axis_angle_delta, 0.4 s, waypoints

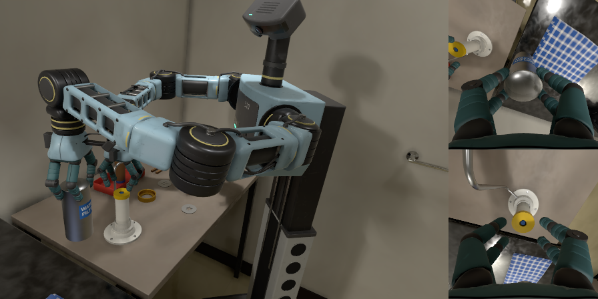R 468 -3 191, 1 0 -100, -93 38 0, 51, tips 19 -33 131, 19 33 131, -19 33 131, -19 -33 131. L 546 192 294, 0 0 -100, 23 97 0, 38, tips 20 27 130, 19 -28 131, -19 -27 130, -19 27 131. Base. Camera 392 790 664, -25 -88 -40, -97 22 12

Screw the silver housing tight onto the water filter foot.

right position: -10.7 -4.5 3.0; rotation: -0.32 0.95 0.05 0.1; gripper: 5.1; thumb: 0.0 0.0 0.0; index: 0.0 0.0 0.0; middle: 0.0 0.0 0.0; ring: 0.0 0.0 0.0
left position: -4.5 -11.9 3.0; rotation: 0.98 0.19 -0.05 0.1; gripper: 2.3; thumb: -0.2 -3.7 -1.7; index: 0.4 5.5 -4.1; middle: 0.4 5.4 -4.4; ring: 0.4 -5.4 -4.5
base: 0.0 0.0 0.0
